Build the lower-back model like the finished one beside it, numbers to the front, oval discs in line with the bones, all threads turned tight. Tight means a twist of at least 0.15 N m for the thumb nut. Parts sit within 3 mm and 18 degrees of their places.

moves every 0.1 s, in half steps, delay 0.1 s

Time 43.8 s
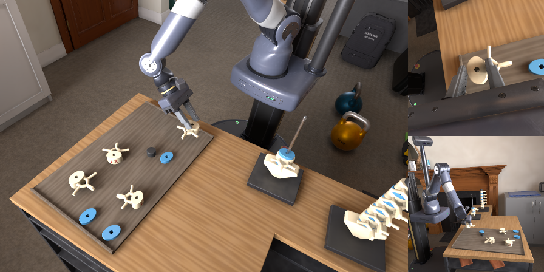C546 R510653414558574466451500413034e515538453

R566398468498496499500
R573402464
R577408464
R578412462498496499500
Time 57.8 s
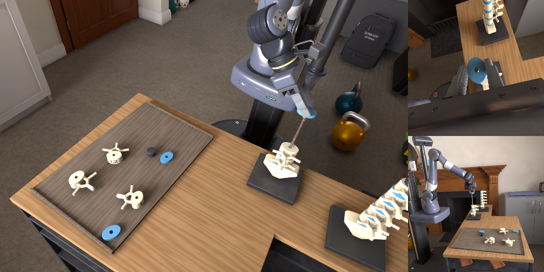C546 R578605379560574470456499410033e567511459

R499506502
hold
hold
hold
hold
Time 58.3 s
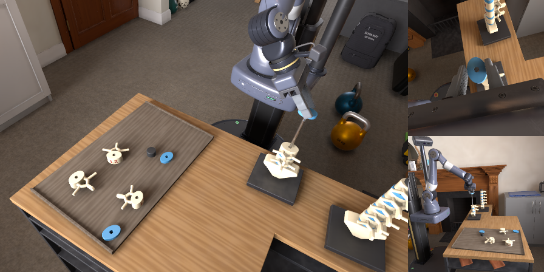C546 R578606379560574470456499410033e567511458

hold
R497500501
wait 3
R499504502
R500510500
R500514500
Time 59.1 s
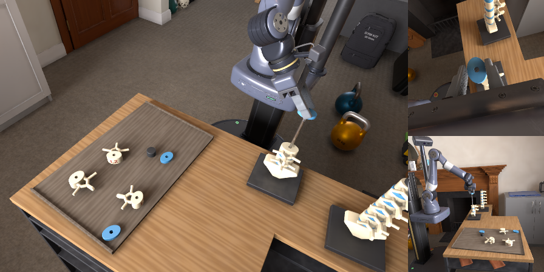C546 R578607379560574470456499410033e567511457

R499518502
R499526502
R499538502498500499500
R499556502
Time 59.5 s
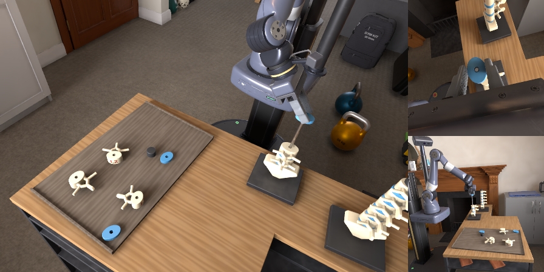C546 R578612379560574470456499410033e565513453

R499570502
R499578502
R499580502
R499564502
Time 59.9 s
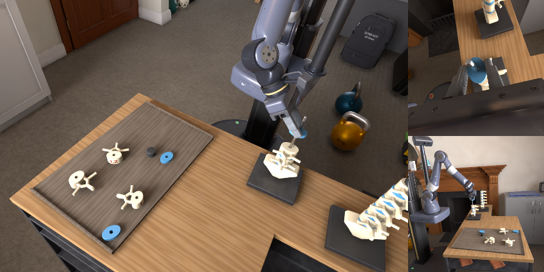C546 R578628379561573470456499410033e560518442

R499540502
R499524502
R499516502
R499510502
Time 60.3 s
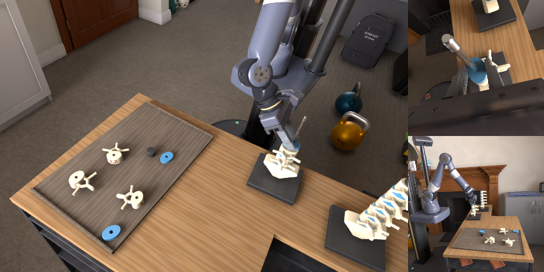C546 R578636379561573469456499410033e558522437

R499506502
hold
hold
R500500500500500500515
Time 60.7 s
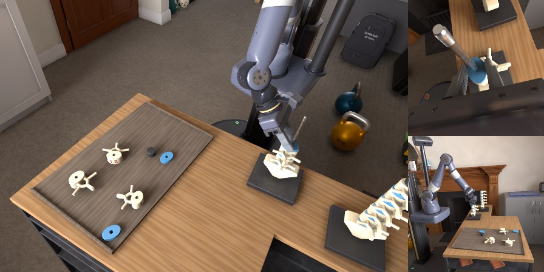C546 R578638379561573469456499410033e558522436

hold
hold
R501498503
R498496504
